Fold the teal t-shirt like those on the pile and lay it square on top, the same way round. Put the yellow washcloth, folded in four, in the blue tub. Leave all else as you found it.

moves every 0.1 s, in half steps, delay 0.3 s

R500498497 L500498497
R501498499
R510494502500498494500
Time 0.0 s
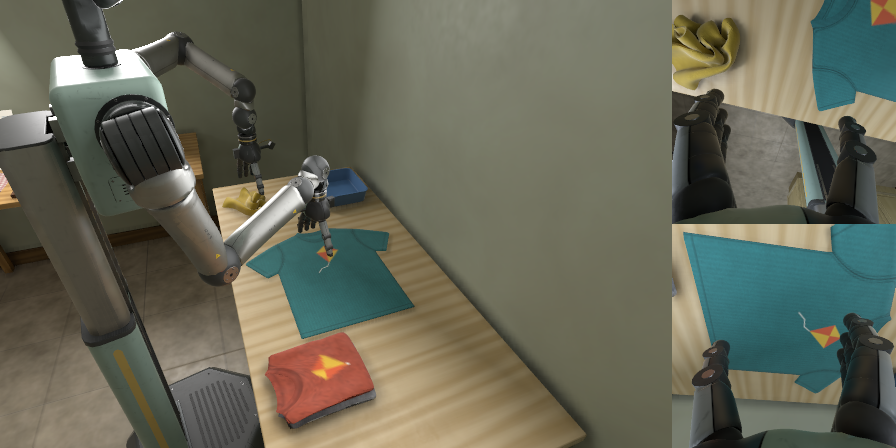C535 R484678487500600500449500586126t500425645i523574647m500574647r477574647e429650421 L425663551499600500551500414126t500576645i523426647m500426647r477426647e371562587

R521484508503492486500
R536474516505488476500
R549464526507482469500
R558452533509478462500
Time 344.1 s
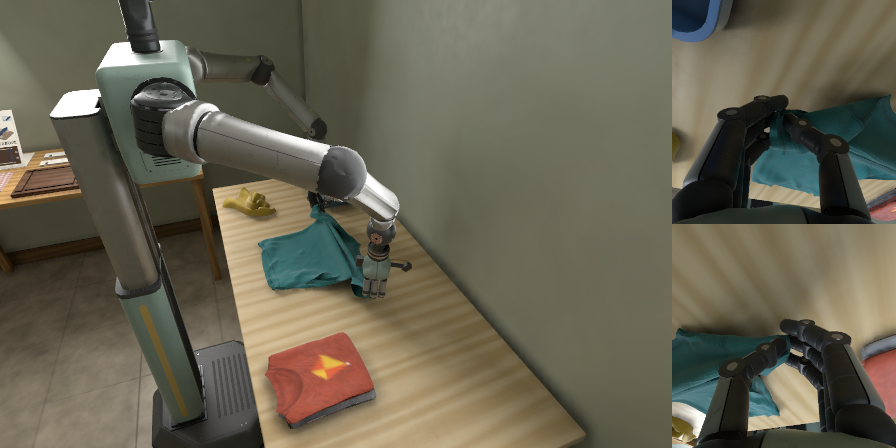C535 R526704457497600509491509401000t500494642i523505644m500512646r477505644e498580404 L484704572503600492570492429001t500506643i523495644m500487647r477496644e432582603

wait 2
R496502496 L490504498
R495508494 L482508492500498500500
R495516491 L474514486
R493520490499500499500 L470516482
R492520488 L467520479
R495520488 L468520478e502512496
R495522488 L468522478e503512494
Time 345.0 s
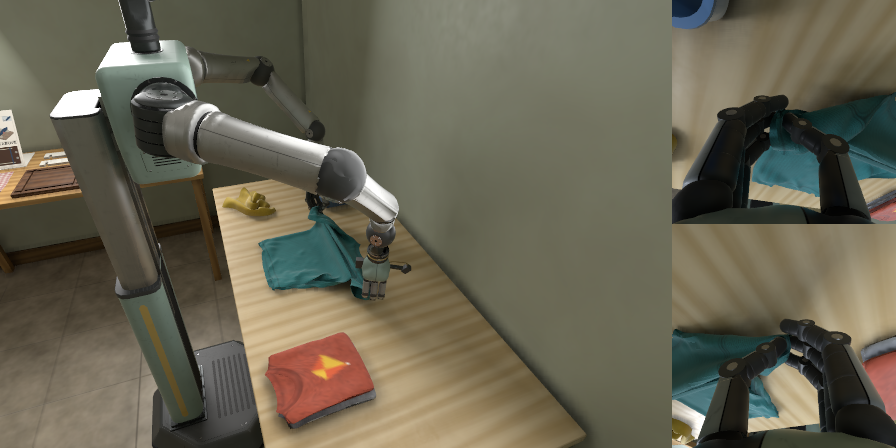C535 R526707456497600509491509401000t500494642i523505644m500512646r477505644e498582404 L481706570503600492571492430001t500506643i523495644m500487647r477496644e430584604

R493522490 L470522476
R493522490 L470524476500498500500
R496520490 L471522478
R496520490i500499500 L473522479e493526495
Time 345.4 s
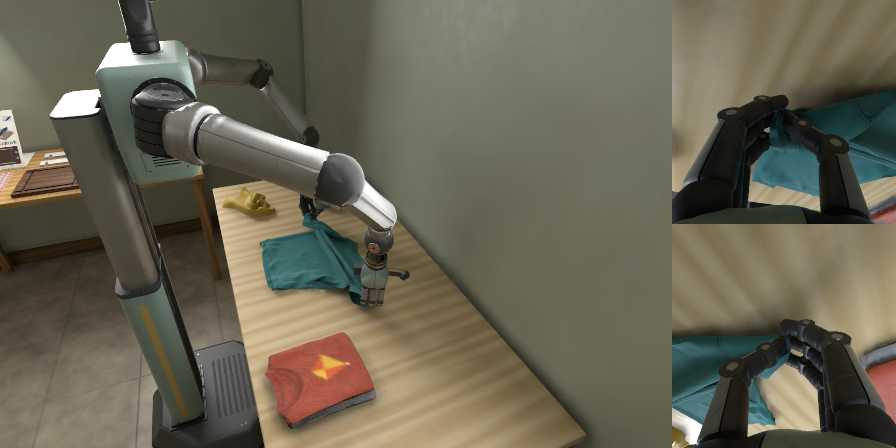C535 R525711454497600509491508401000t500494642i523505644m500512646r477505644e498585404 L475711565503600492571492430001t500506642i523495644m500487647r477496644e430586603

R495518491e494522503 L477520481e487532498
R496514493e494520503 L479516486e490526498
R497510494m500492497e497514503 L485510490
R499502499500500500500r500499500 L492504494
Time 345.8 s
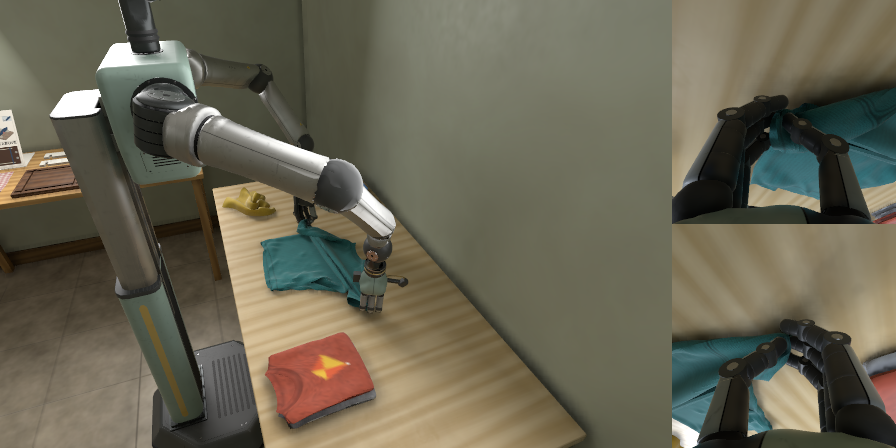C535 R524716452497600509491508401000t500495642i523505644m500512646r477505644e497588404 L470716560503600492571492430001t500506642i523495644m500487647r477496644e428592603

R497500497 L496502498
L497500500
hold
hold
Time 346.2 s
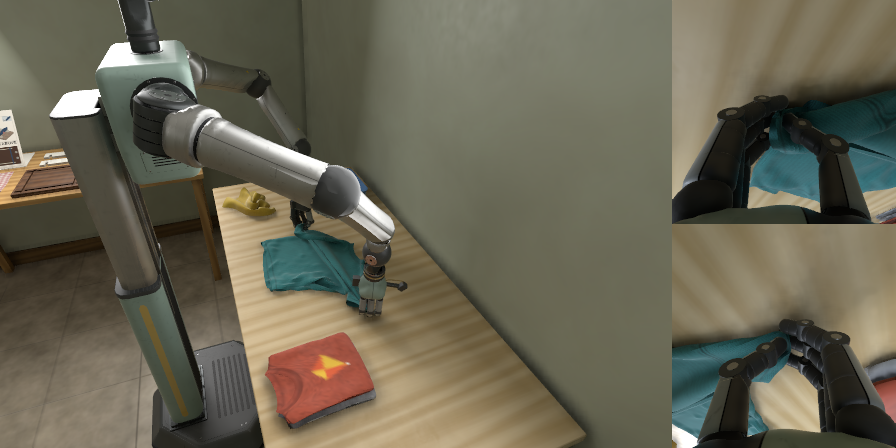C535 R524718452497600509491508401000t500495642i523504644m500512646r477505644e496590404 L468718558503600492571492430001t500506642i523495644m500487647r477496644e427593603

hold
R500496494t500504498i500502501m500494498r500502501 L496494504t500496498i500498501m500507497r500498501
R502492490497500500500t500499500i500504502m500496499r500504502 L493490507501502499500t500501500i500497502m500505498r500497502
R500488489t500491502i500510502m500502500r500509502 L491486508t500509502i500491502m500499499r500491502
R499486490t500493502i500506502m500499500r500506502 L493486507t500507502i500494502m500501500r500494502
R498486491t500491502i500507501m500504500r500507501 L493486507t500509502i500493501m500496500r500493501
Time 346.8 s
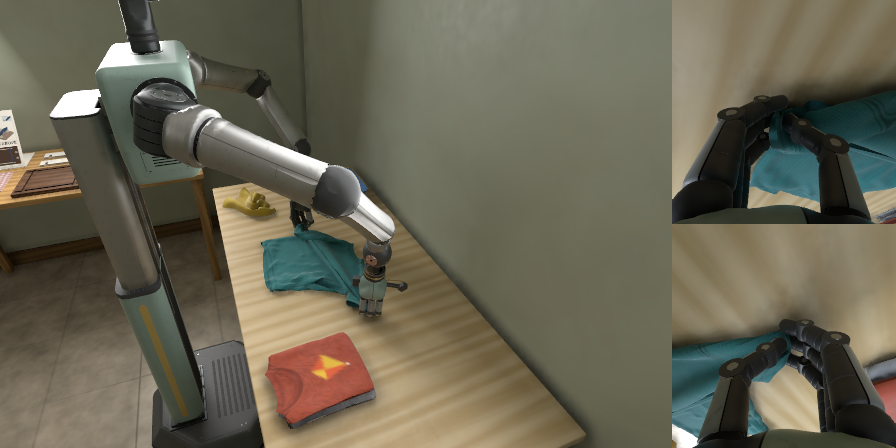C535 R524717451497600508491508401000t500494642i523505644m500512647r477505644e496589404 L467717559503600492571492430001t500506643i523495644m500487647r477495644e427593604

R497488494t500496501i500503500m500502500r500503500 L494486505t500504501i500497500m500499500r500497500
R499488493t500494500i500505500m500505500r500505500 L496486504t500506500i500495500m500496500r500495500
R497486494t500498500i500502500m500501500r500502500 L496486504t500502500i500498500m500499500r500498500
R499484496t500495500i500504500m500504500r500504500 L494486505t500505500i500495500m500496500r500495500
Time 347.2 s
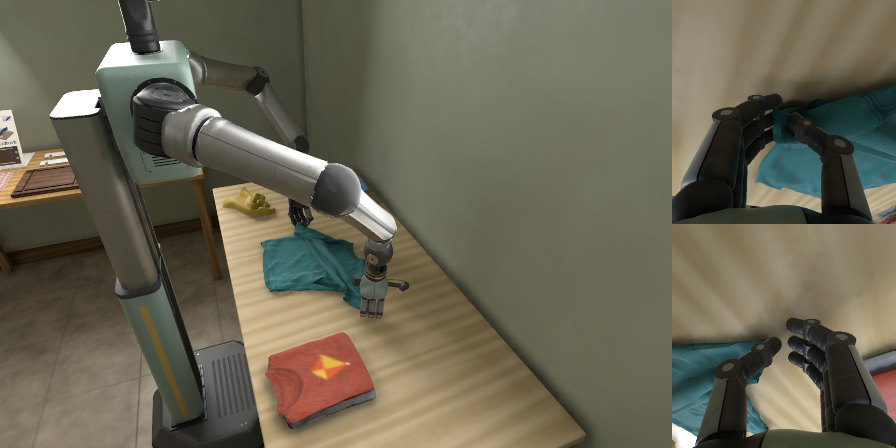C535 R524715449497600507491507401009t500486645i523513646m500513646r477513647e496587402 L466715561503600492571492430010t500514645i523487646m500487646r477487646e425591606

R499482496t500498500i500502500m500502500r500502500 L493484504t500502500i500498500m500498500r500498500
R499482496t500495500i500505500m500505500r500505500 L494484503t500505500i500495500m500495500r500495500
R496482496t500498500i500502500m500502500r500502500 L497484503t500502500i500498500m500498500r500498500
R494482497t500495500i500505500m500505500r500505500 L497484503t500505500i500496500m500495500r500495500
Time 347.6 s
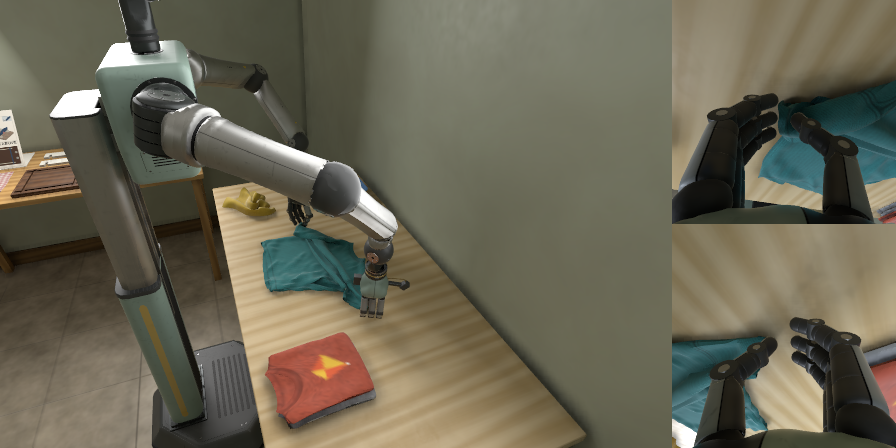C535 R525712448497600507491507401017t500482645i523516646m500516646r477516646e496585400 L465712562503600492571492430017t500518645i523483646m500484646r477483646e424589607

R497482497t500493500i500507500m500507500r500507500 L496484501t500507500i500493500m500493500r500493500
Rt500492500i500508500m500508500r500508500 L496490501t500508500i500492500m500492500r500492500
R497496500 Lm500494500
Rt500496500
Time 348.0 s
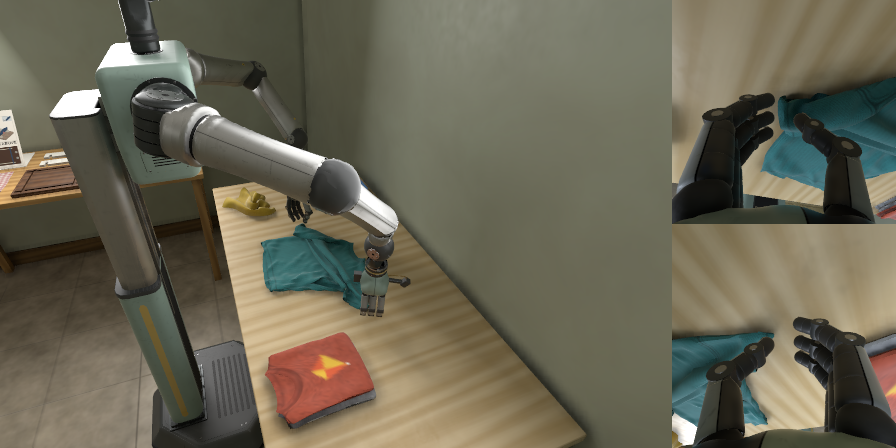C535 R524709447497600507491507401025t500478645i523521646m500521647r477521646e496583397 L465709562503600492570492429025t500522645i523479646m500480647r477479646e423587609

hold
R497496500 L497498500
R489484502499502499500 L492488500501498501500
R476468506499504499500t500499500i500501500m500501500r500501500 L484476504504496502500t500501500i500499500m500499500
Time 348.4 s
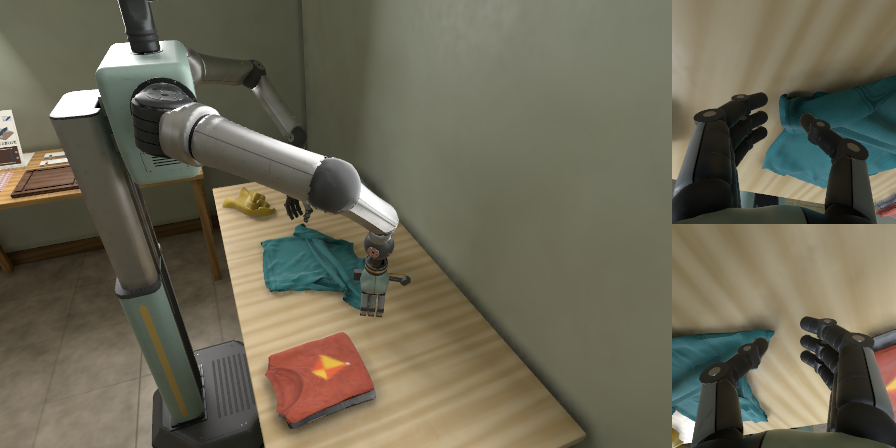C535 R524708447497600507491507401039t500471645i523527646m500527647r477527646e496583397 L464708562503600492571492430038t500529645i523472646m500473647r477472646e423587609

R460452510496506498500 L476464503504494502500
R450440514494506497500t500499500m500501500r500501500 L469458504506494503500t500501500m500499500r500499500
R441444516493508498500 L463458504506492503500t500501500
R440454515493508498500t500499500i500501500m500501500r500501500 L463462501506492503500t500501500i500499500m500499500
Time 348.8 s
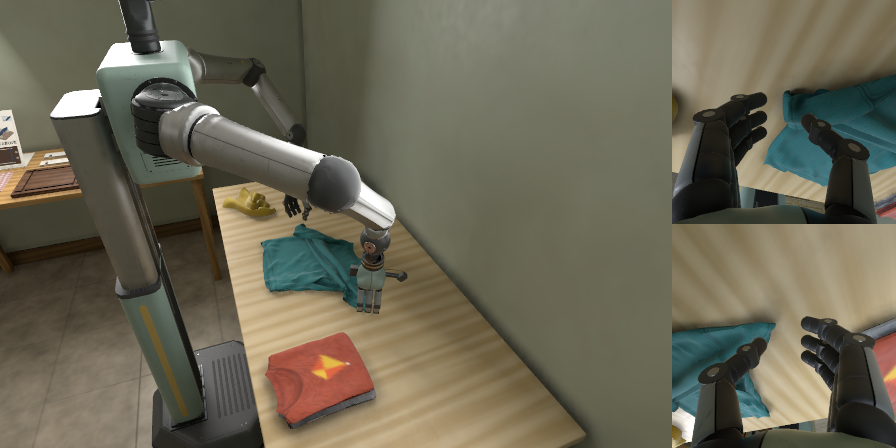C535 R520702448498600506489506401040t500470645i523528646m500528647r477528647e495579394 L462703563503600494572494431040t500529645i523472646m500472647r477472646e421584610

R440470515493508498500 L463472499506492503500
R437482515496510498500 L462476494506492503500
R434490512499512501500 L459482491503490503500
R430492510500512500500t500499500i500501500r500501500 L458486490501488501500t500501500r500499500
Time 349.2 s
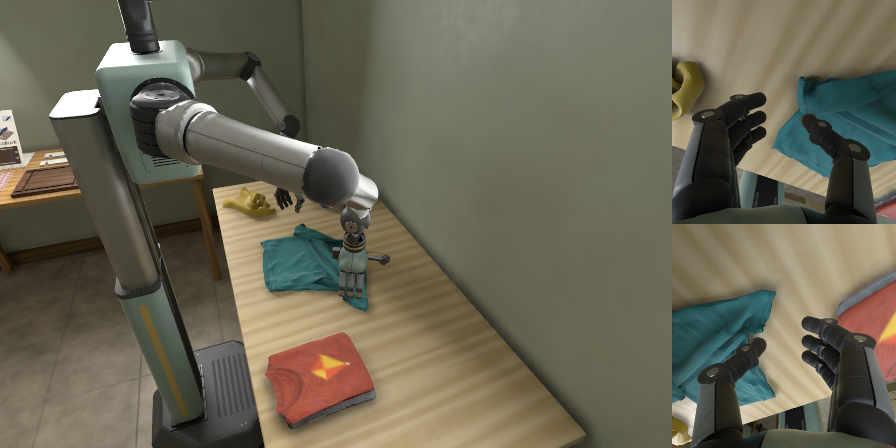C535 R507692451500600501483501401041t500470645i523529646m500529647r477529647e495575392 L454695563501600499576498435041t500530645i523471646m500471647r477471646e418580613

R426494511500512500500e504502507 L457488488500488500500
R426494511500512500500 L452488487500488500500
R426494511500512500500 L451488485500486500500e487498507
R423496508500512500500t500499500m500501500 L451490483500486500500t500501500i500499500m500499500r500499500e490498507
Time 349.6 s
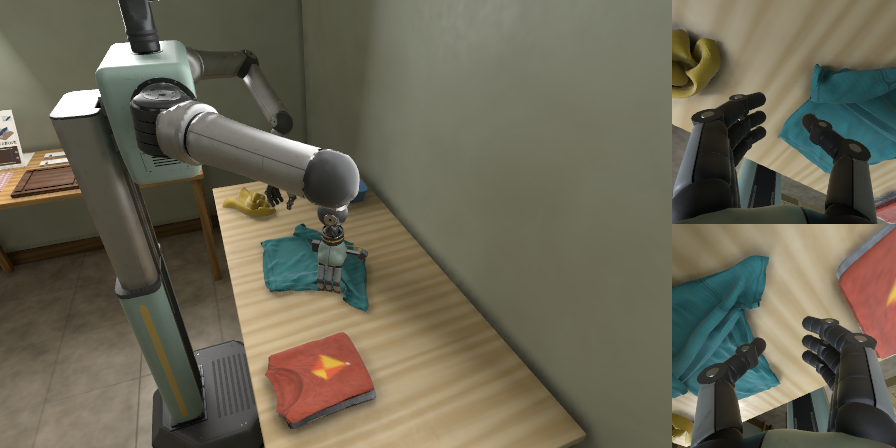C535 R493691454501600500474501403042t500469645i523530646m500529647r477529647e495576392 L446692561500600500581500442042t500531645i523471646m500471647r477471646e415580615

R422496510501512501500 L451492480500488500500
R419498510500510503500 L449494477499488501500
R422498507499510501500 L450494478499488501500
R429498506500510500500 L454496480500490500500
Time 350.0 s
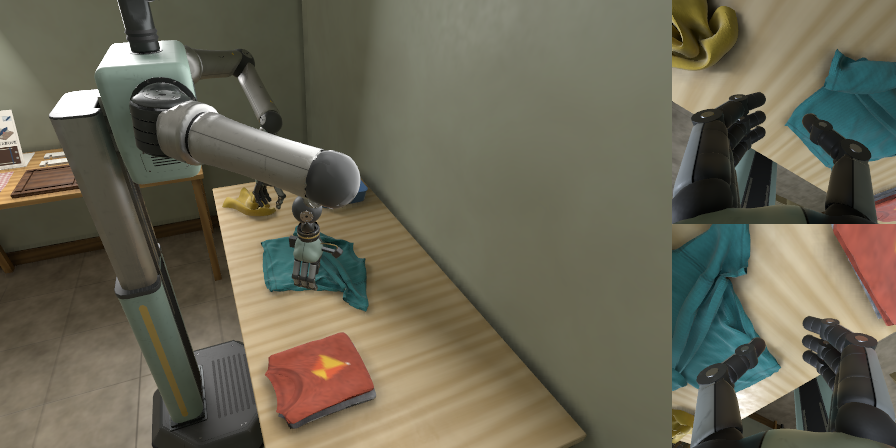C535 R476690456501600501465501406043t500469645i523530646m500530647r477530647e496579395 L435690558500600500587500450043t500531645i523470646m500470647r477470646e412580617

R443498503500508500500 L464498482500492500500
R459498503500504500500 L475498485500494500500
R479500501500502500500 L488498492
hold
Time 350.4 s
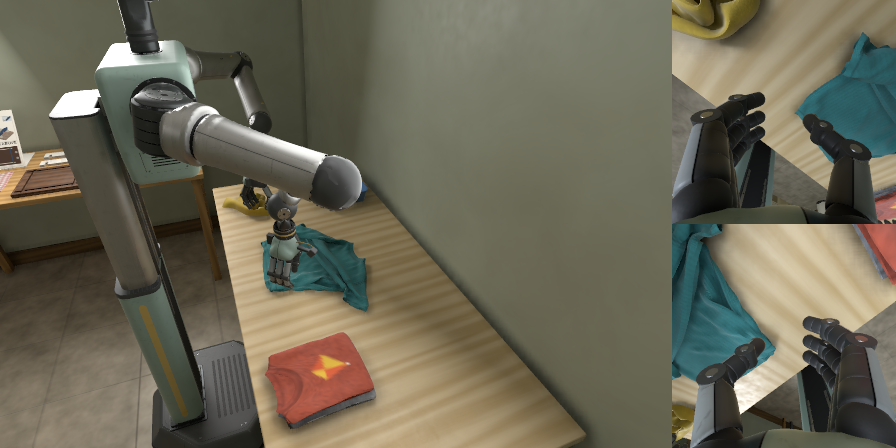C535 R462689458500600500459500409044t500468645i523530646m500530647r477530647e497584401 L426690554500600500590500457043t500532645i523470646m500470647r477470646e410582617

R499500499
hold
R496498501i500501500m500501500r500501500 L499498496
R492498512500506500500 L502500490500496500500
R486500526500512500500t500499500 L505504482500490500500
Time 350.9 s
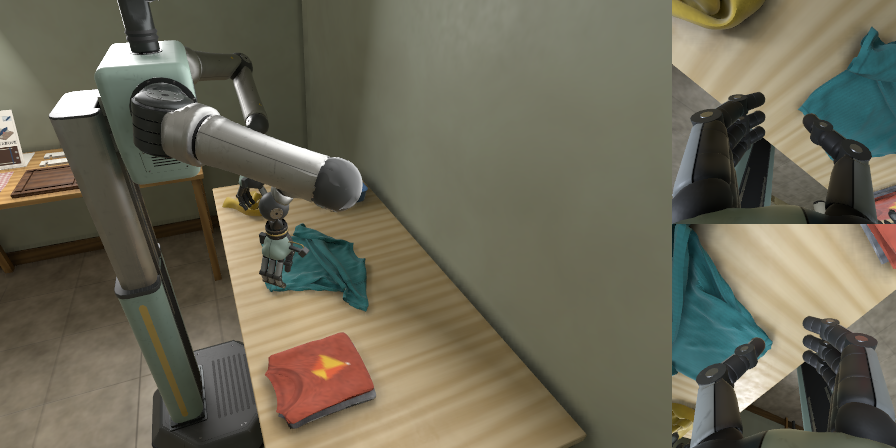C535 R459690458500600500458500409044t500468645i523530646m500530647r477530647e497585403 L424690553500600500591500458043t500532645i523470646m500470647r477470646e410583617

R479504542501518499500r500501500 L509508475501484499500
R473506550501522499500i500501500m500501500e510516575 L513512469500480497500
R471508554501524499500t500499500e507518581 L514514465500476497500
R472510553501524499500t500499500i500501500m500501500r500501500e500522574 L513514467499476499500
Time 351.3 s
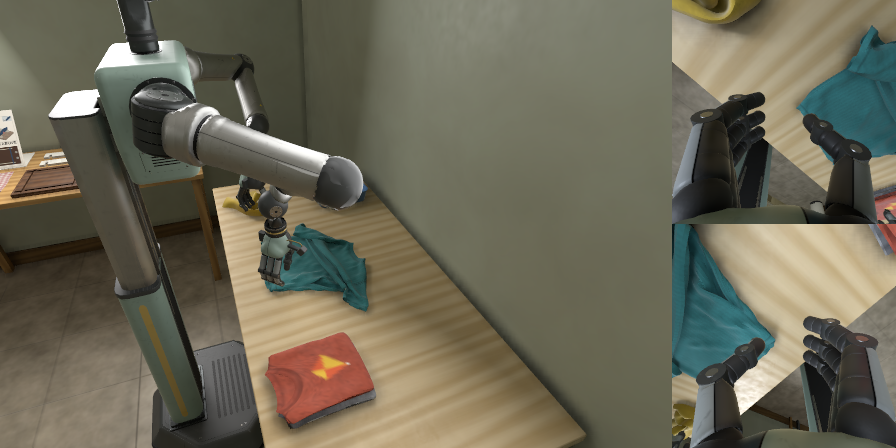C535 R457690462500600500453500412045t500468645i523530646m500531647r477530647e498588410 L425690550500600500593500463044t500532645i523470646m500470647r477470646e414585614

R471512548501524499500e493530563 L511516468499478499500
R474514546501526499500t500499500i500501500m500501500r500501500e491528558 L511516471500478497500
R477518540501526499500t500499500 L510518472500476497500t500499500i500501500r500501500
R480520537501524499500t500498500i500501500m500501500r500501500 L509520475500476497500
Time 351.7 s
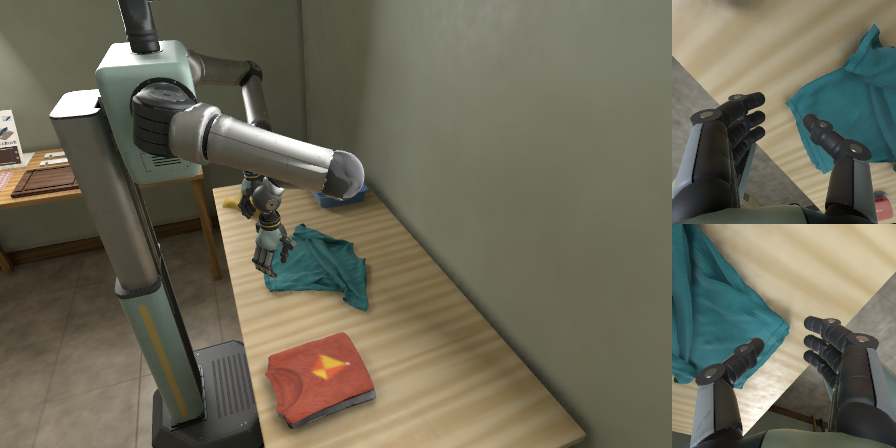C535 R452692474502600501438502422046t500467645i523531646m500531647r477531647e499593427 L429694544501600500598499480044t500532645i523470646m500470647r477470646e421590609

R482522533501524499500i500501500m500501500r500501500 L507522478499478499500e518516481
R483522529501524499500i500501500m500501500r500501500 L508522482499478499500m500501500e512518481
R483524526501526499500m500501500r500501500 L506524483501476499500e510522485
R486524524501526499500t500499500i500501500m500501500r500501500 L505524485501476499500
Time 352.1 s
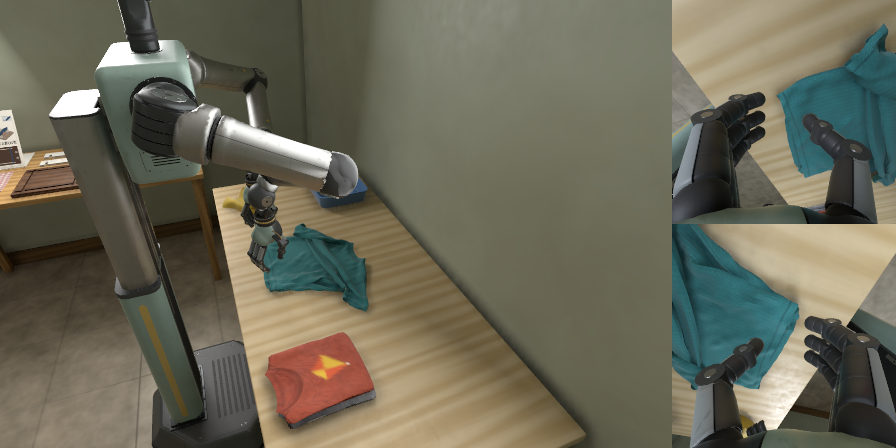C535 R447696482503600501424503435048t500466645i523532646m500532647r477532647e496599437 L431698538503600500600497497043t500531645i523471646m500470647r477471646e425594604

R491526517501524499500m500501500r500501500 L505524487500478497500
R491526511501524499500t500499500i500501500m500501500r500501500 L502526490500478497500
R493526507501524499500i500501500r500501500 L499526493500480497500
R496528504501520499500 L499526496499484499500
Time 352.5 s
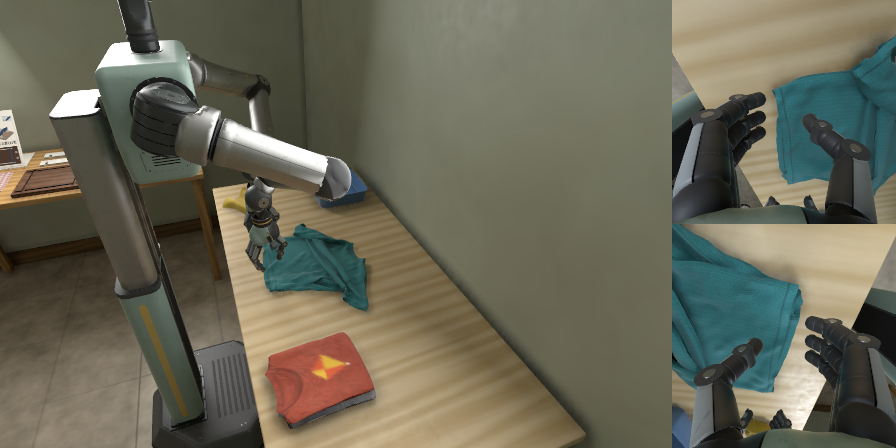C535 R445702488504600501413504451050t500465645i523533646m500533647r477533646e493604442 L433704535503600501599496514042t500531645i523471646m500471647r477471646e427599601

R499532501501512499500 L499530499
R499536499 L500532500
R500538497 L499532499
R499538499 L499530499
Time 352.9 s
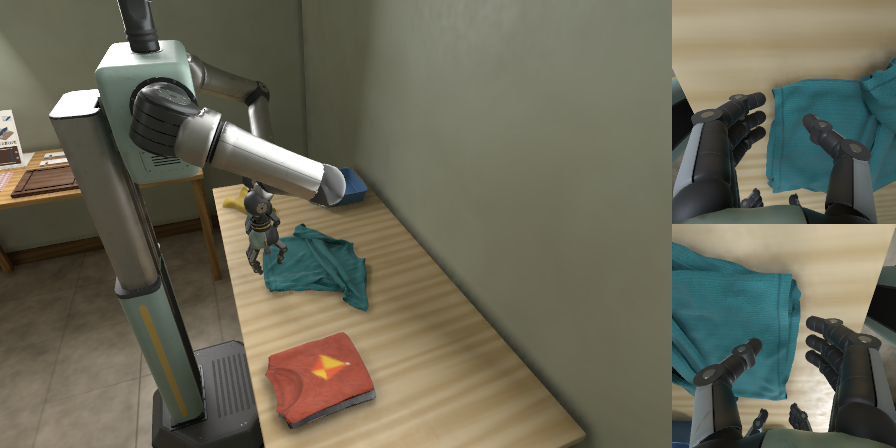C535 R444708490505600501406505465051t500465645i523533646m500533647r477534646e490609442 L433710534505600501596495527042t500531645i523471646m500471647r477471646e425604599

R499530499 L499524499
R497520497 L497516497
R497510497 L499508499501498499500
hold
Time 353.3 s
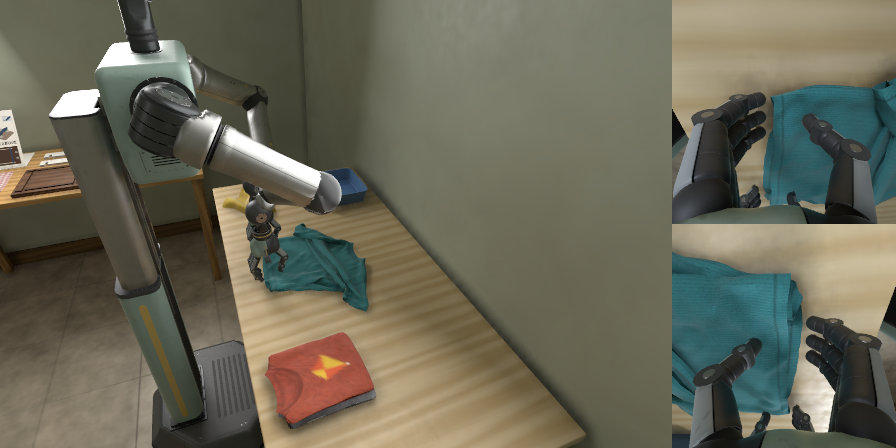C535 R444716490505600501406505466051t500465645i523533646m500533647r477534646e488613441 L433717534505600501596495527042t500531645i523471646m500471647r477471646e424607598

L499498499500500500500
hold
hold
R499502499 L499502499
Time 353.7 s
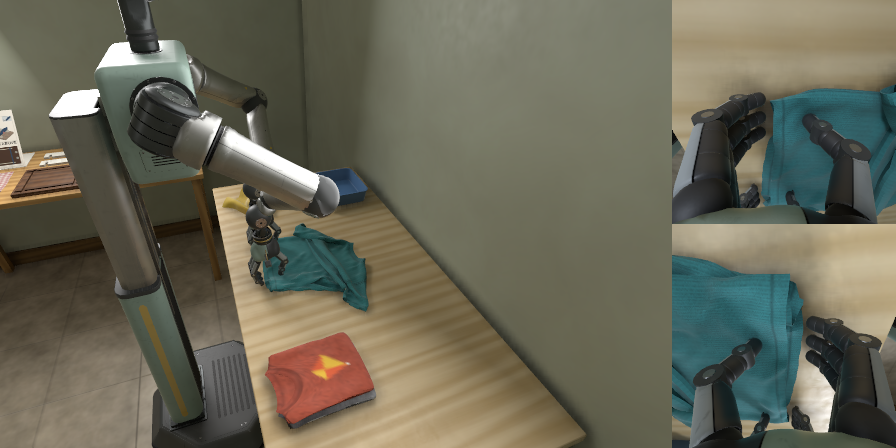C535 R444718490505600502406505466051t500465645i523533646m500533647r477534646e487614441 L433718534505600502596495528042t500531645i523471646m500471647r477471646e424608598

R499506499 L499506499
R499508499 L499508499
R499508499 L499506499
hold
R500506500 Lr500500501
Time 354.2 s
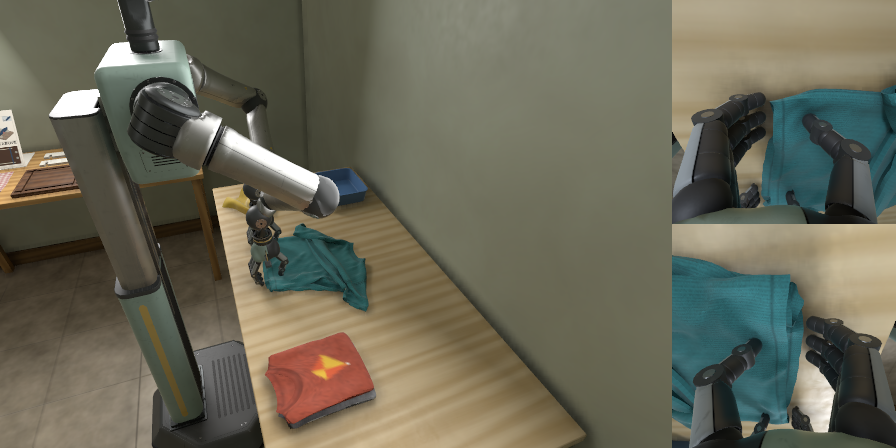C535 R444719490505600502406505466051t500465645i523533646m500533646r477533646e487614440 L433719534505600501596495528042t500531645i523471646m500471646r477471646e424608598

Rm500502501r500502501
R500504500i500502501
Li500499501m500499501
Rm500502501r500502501
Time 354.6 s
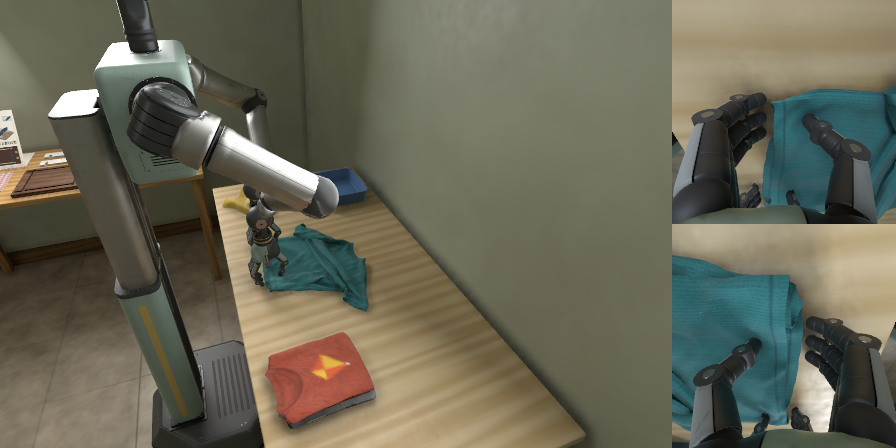C535 R444719490504600501406504465050t500465645i523533646m500533646r477533646e487614440 L433719534504600501596496528041t500531645i523472646m500472646r477472646e424608598

Rt500501501i500499501m500499501r500499501 Lt500498500i500501501m500501501r500501501
Rt500502500i500499500m500499500r500499500 L500504500m500501500r500501500
R499504501t500507499i500497500m500497500r500497500 Lt500493499i500503500m500503500r500503500
Rt500512497i500494499m500494499r500494499 Lt500489497i500506499m500506499r500506499
Rt500509498 L500502500
R501502501t500510498i500493499m500493499r500493499 Lt500489497i500507499m500507499r500507499
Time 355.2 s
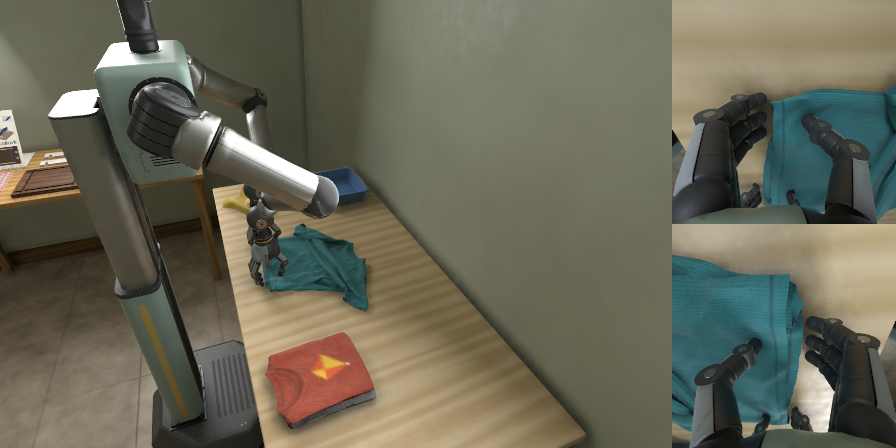C535 R444719490504600501406504465048t500467645i523533646m500532646r477532646e487614440 L433719534504600501596496528038t500529645i523473647m500473646r477472646e424608598

Rt500509498i500493499m500493499r500493499 L500502500t500491498i500506499m500506499r500506499
Rt500508498i500494499m500493499r500494499 Li500505499m500505499r500505499
R497502500t500505500i500495500m500495500r500495500 L499502499t500497500m500503500
R497502500t500501501 L499502499t500500501i500502500r500502500
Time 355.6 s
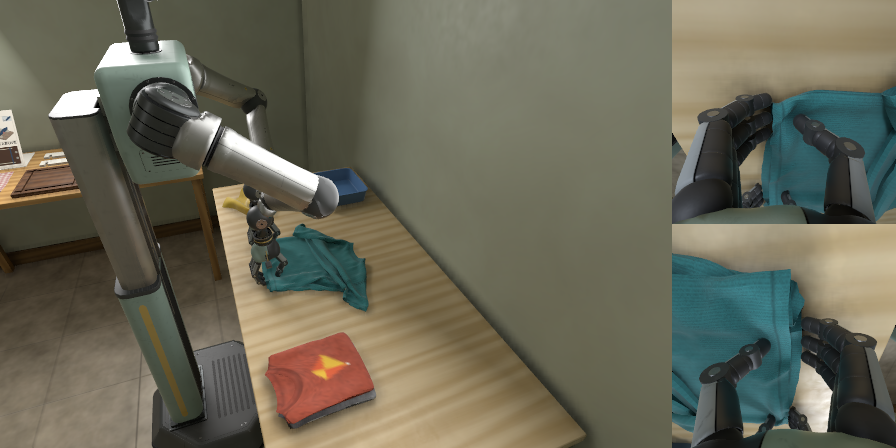C535 R444720490505600501406505466030t500478642i523526645m500525645r477525645e487614441 L433720534504600501596495528019t500517642i523479645m500480645r477479645e423608598

R497504500t500498502i500499501m500500501r500499501 L499502499t500503502i500500501m500500501r500500501
Rm500500501 Lt500504502
Rt500497501 L500504500
Rt500498501r500501501 Lr500499501
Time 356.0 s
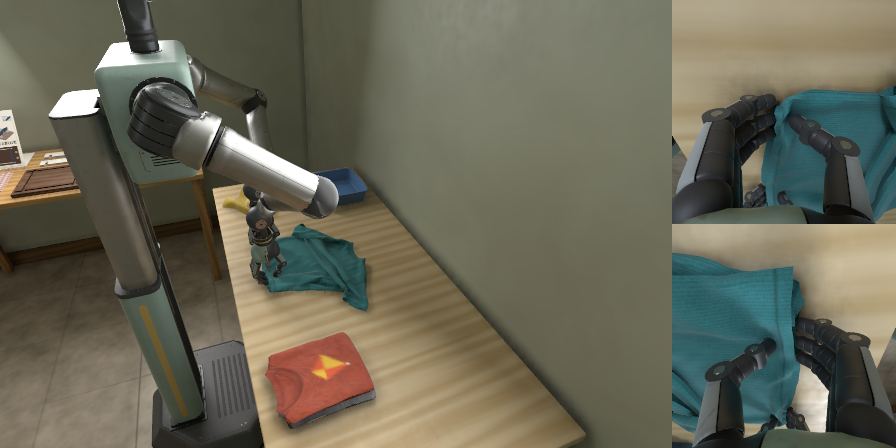C535 R443720490505600502406505466021t500481643i523521645m500520645r477521645e487615441 L433720534505600501596495528015t500515642i523483645m500483645r477482645e423608598

Rt500498501i500501501 Lt500502501m500499501
Rt500497501m500502501r500502501 Lt500502501i500498501m500498501r500498501
R501502501 Lt500503501i500497501m500497501r500497501
R500502503t500497501 L500502500i500498502m500497502r500498502
Rt500500501m500501501r500501501 Lt500501501m500499501
Ri500501501r500501501 L499504499t500499500i500499501m500499501r500499501
R499504501t500506498i500498500m500498500r500499500 Lt500493498i500502499m500502499r500502499
